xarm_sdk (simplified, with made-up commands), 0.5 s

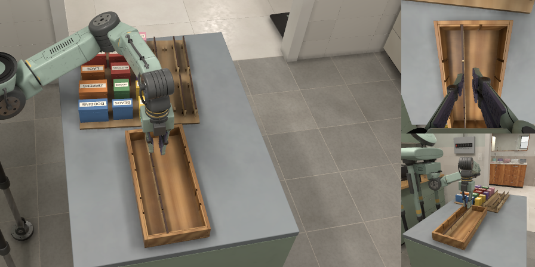R 641 -231 985, 1 -1 -100, 100 -1 1, 18. Base. Camera 462 -1129 2136, 21 61 -76, 97 -23 8
arm.set_servo_cartesian([641.1, -231.0, 985.3, 179.7, 0.4, 89.3])
arm.set_gripper_position(128)
base.move(0.0, 0.0, 0.0)

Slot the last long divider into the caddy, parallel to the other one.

arm.set_servo_cartesian([670.6, -84.4, 988.6, 180.1, -0.1, 87.4])
